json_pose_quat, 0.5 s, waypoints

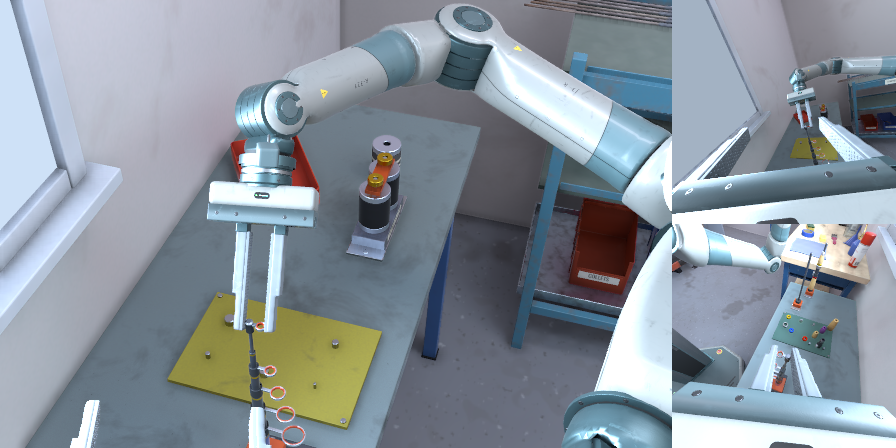R 517 185 315, -31 64 -71, 90 45 1, 25. L 411 428 481, 60 -78 -17, -80 -58 -17, 128. Base. Camera 69 715 1097, 39 -63 -67, -85 -53 0
{"right": {"position": [0.517, 0.185, 0.315], "rotation": [0.325, -0.486, -0.785, -0.204], "gripper": 0.025}, "left": {"position": [0.411, 0.428, 0.481], "rotation": [0.232, 0.656, -0.394, 0.601], "gripper": 0.128}, "base": [0.000, 0.000, 0.000]}

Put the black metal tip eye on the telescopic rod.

{"right": {"position": [0.517, 0.186, 0.306], "rotation": [0.325, -0.486, -0.785, -0.203], "gripper": 0.038}, "left": {"position": [0.412, 0.428, 0.480]}}
